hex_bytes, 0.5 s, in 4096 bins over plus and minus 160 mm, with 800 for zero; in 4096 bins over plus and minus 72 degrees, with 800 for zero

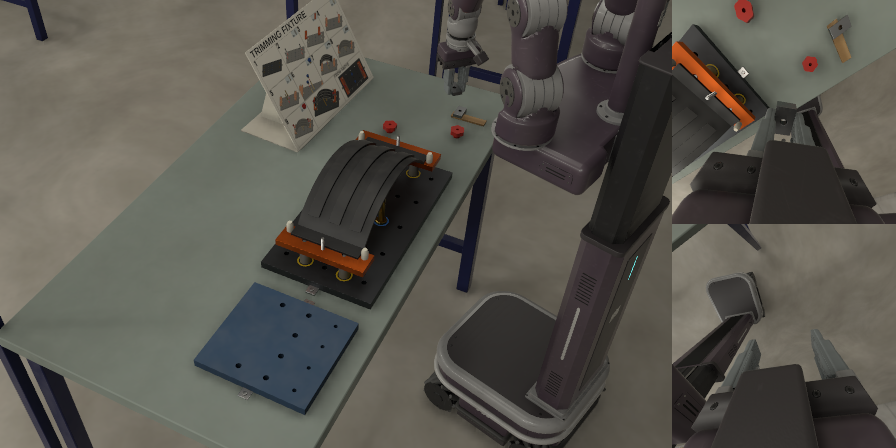R 804 1019 1789, 0 100 0, 67 -1 74, 74. L 298 1104 1646, 0 100 1, 96 -1 29, 26. Base. Camera 1320, 0 69 72, 100 0 0

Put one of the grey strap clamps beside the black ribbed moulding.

8008008008008008003724BB3438017F87FB4D5D76800800800
